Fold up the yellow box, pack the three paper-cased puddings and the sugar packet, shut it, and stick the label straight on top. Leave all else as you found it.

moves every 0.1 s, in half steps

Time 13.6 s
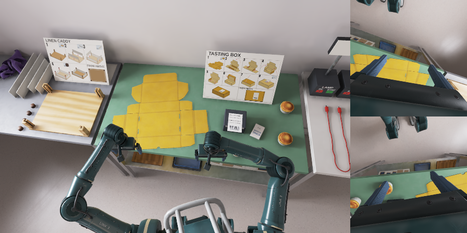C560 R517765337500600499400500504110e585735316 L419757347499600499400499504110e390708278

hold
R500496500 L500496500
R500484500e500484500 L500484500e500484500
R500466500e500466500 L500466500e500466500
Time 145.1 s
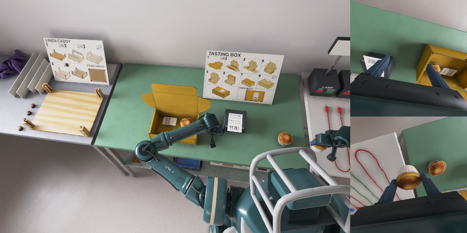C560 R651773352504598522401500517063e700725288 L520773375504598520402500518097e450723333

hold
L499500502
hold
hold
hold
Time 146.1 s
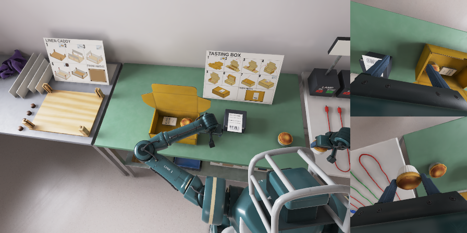C560 R650773352504598520402500518063e699725286 L519773375504598520402500518097e448723333

B500513500
B500516500
B500518500
B500520500
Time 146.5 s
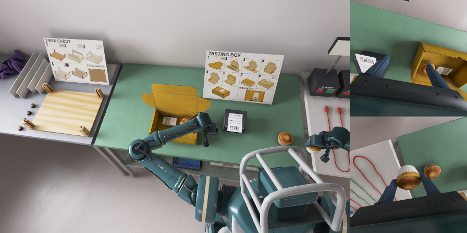C560 R643773353504598520402501518063e692725287 L512773376504598520402500518097e442723334

B500523499
B500525499
B500527500
B499529500
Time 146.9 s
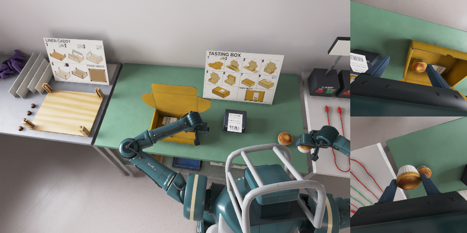C560 R632773355504598520402501518063e682725289 L501773378504598520402500518097e431723336

B499532500
B500533500
B500534500
B500535499
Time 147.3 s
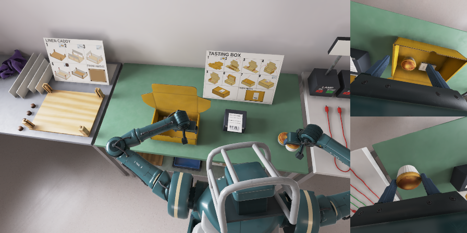C560 R618773357504598520402501518063e667725291 L487773381504598520402500518097e417723339

B500537499
B500538500
B500538500
B500539499
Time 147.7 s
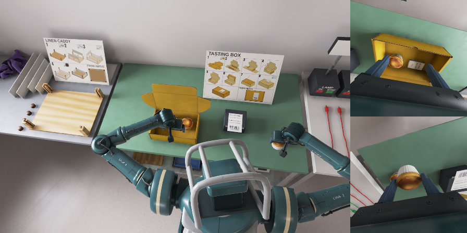C560 R602773360504598520402501518063e651725294 L471773384504598520402500518097e400723342

B500539499
B499539500
B499539500
B500538500
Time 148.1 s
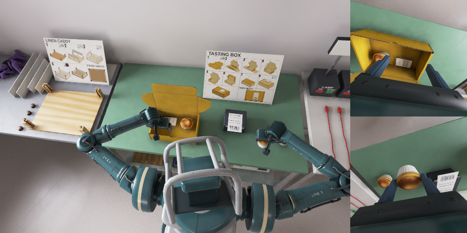C560 R585773363504598520402501518063e634725297 L454773386504598520402500518097e383723345

B500537500
B500537499
B500536499
B500534500
